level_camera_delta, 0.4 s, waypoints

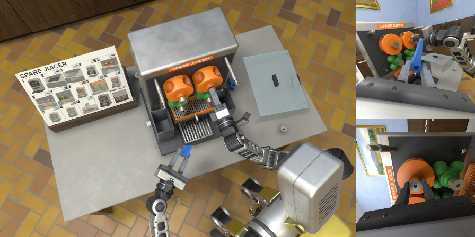R 132 1044 466, -33 0 94, 21 97 8, 30. L 16 1080 233, 46 0 89, 82 38 -43, 26. Base. Camera 1430, 0 95 33, 100 0 0

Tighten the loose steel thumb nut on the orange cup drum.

R500501500496500512490 L500500500500500500475 B500500500
